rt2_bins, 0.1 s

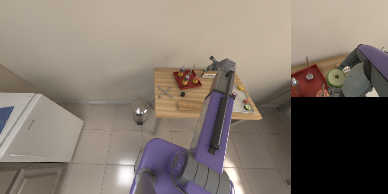R 797 -35 196, 19 40 -90, 91 -42 0, 19, tips 15 19 121, 15 72 122, 7 33 76, -8 29 68, -17 31 61. Base. Camera 20 196 810, 49 19 -85, 36 -93 0

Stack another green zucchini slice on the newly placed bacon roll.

0 127 133 124 128 128 128 244 128 128 128 128 128 128 128 128 128 128 128 128 128 128 128 128 128 128
